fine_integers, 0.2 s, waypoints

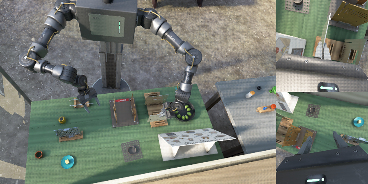R 574 -54 318, 43 38 -82, 66 -75 0, 70. L 549 414 182, 8 -41 -91, -98 -20 0, 2. Base. Camera 1062 110 1460, -48 9 -87, -1 99 11
57376,-5421,31781,-26248,-9920,-8332,7000,54910,41399,18229,21935,-17856,4818,237,0,0,0

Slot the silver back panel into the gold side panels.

57350,-5494,31784,-26244,-9915,-8338,7000,54680,37432,23085,21889,-17850,4838,26,18,0,1
